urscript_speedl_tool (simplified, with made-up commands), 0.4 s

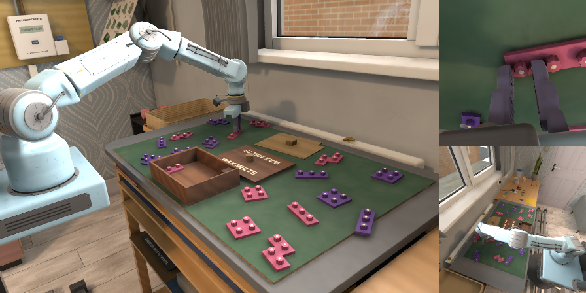R 36 401 1210, 0 100 0, -41 0 -91, 17. Base. Camera 431, -3 37 93, 100 8 0

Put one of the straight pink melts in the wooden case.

speedl(in_tool([-0.001, 0.000, 0.006, 0.00, 0.00, 0.00]), a=5)
rq_move(195)
set_base([0.000, 0.000, 0.000])
